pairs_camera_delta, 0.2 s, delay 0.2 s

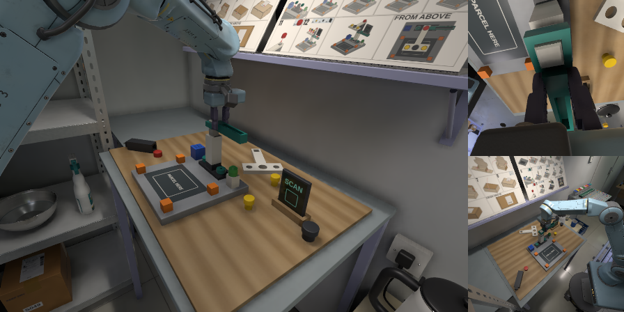R -46 -83 615, -4 90 44, 81 -23 54, 21. Camera 392, 5 -89 -44

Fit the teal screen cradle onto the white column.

position x=-1 y=+10 z=+5 rotation rx=+0.0 ry=+0.0 rz=-0.1 grip=-20
